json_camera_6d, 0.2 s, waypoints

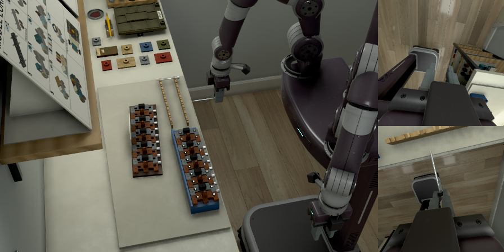R 105 -103 1870, -2 68 73, -20 -72 67, 11. L 352 280 1374, 0 69 73, -98 15 -14, 30. Base. Camera 1331, 0 -69 -72
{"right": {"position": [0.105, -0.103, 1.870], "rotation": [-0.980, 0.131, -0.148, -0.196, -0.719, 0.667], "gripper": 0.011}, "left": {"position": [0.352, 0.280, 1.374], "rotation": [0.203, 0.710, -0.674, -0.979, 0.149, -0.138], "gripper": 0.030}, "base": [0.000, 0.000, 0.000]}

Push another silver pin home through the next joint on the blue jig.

{"right": {"position": [0.121, -0.054, 1.823], "rotation": [-0.980, 0.135, -0.144, -0.196, -0.706, 0.680], "gripper": 0.000}, "left": {"position": [0.351, 0.280, 1.374], "rotation": [0.203, 0.711, -0.673, -0.979, 0.149, -0.138], "gripper": 0.030}, "base": [0.000, 0.000, 0.000]}
